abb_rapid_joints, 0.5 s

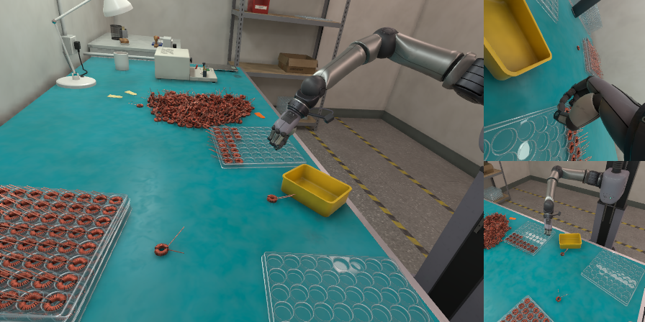R joints 114 56 42 92 -80 -24 -15, 574 -243 73, 14 -16 -98, 77 64 0, 0, tips 14 31 90, 16 43 91, 6 37 62, -9 34 56. Torso joints 703. Camera 861 469 449, -22 -84 -49, -98 19 11
MoveAbsJ [114.0,56.0,42.1,91.8,-79.7,-24.0,-14.5], vmax, fine, tool0;
g_MoveTo 0.0;
Set_thumb [14.3,31.0,90.5];
Set_index [16.0,42.9,91.4];
Set_middle [5.6,36.8,62.0];
Set_ring [-8.7,33.8,55.6];
Set_torso [703.4];

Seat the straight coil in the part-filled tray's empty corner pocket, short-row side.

MoveAbsJ [107.4,53.7,50.7,85.8,-67.1,-29.4,-31.6], vmax, fine, tool0;
g_MoveTo 23.7;
Set_thumb [13.2,14.5,91.3];
Set_index [12.7,65.8,91.6];
Set_middle [5.5,36.9,62.2];
Set_ring [-8.7,33.8,55.7];
